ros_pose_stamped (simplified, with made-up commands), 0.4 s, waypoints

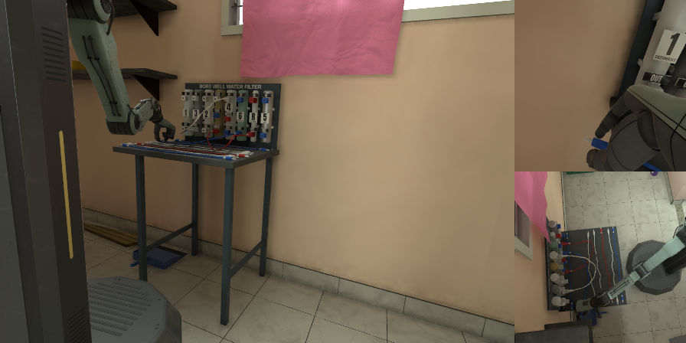R 814 246 726, 28 35 -90, 91 -40 12, 10, tips 19 36 148, 21 77 150, 8 52 90, -13 48 80. Base. Camera -565 -648 887, 95 23 -20, 24 -97 5
pose: {position: {x: 0.8143, y: 0.2461, z: 0.7260}, orientation: {x: -0.809, y: -0.543, z: -0.217, w: 0.069}}
gripper: {position: 0.0099}
thumb: {thumb_x: 0.0194, thumb_y: 0.0356, thumb_z: 0.1485}
index: {index_x: 0.0207, index_y: 0.0767, index_z: 0.1504}
middle: {middle_x: 0.0081, middle_y: 0.0524, middle_z: 0.0900}
ring: {ring_x: -0.0132, ring_y: 0.0482, ring_z: 0.0796}
base: {forward: 0.0000, left: 0.0000, turn_left: 0.000}

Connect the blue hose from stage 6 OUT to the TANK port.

pose: {position: {x: 0.8095, y: 0.2372, z: 0.7262}, orientation: {x: -0.827, y: -0.510, z: -0.225, w: 0.065}}
thumb: {thumb_x: 0.0194, thumb_y: 0.0353, thumb_z: 0.1485}
index: {index_x: 0.0205, index_y: 0.0771, index_z: 0.1504}
middle: {middle_x: 0.0081, middle_y: 0.0523, middle_z: 0.0900}
ring: {ring_x: -0.0133, ring_y: 0.0482, ring_z: 0.0797}
base: {forward: -0.0001, left: 0.0000, turn_left: 0.000}
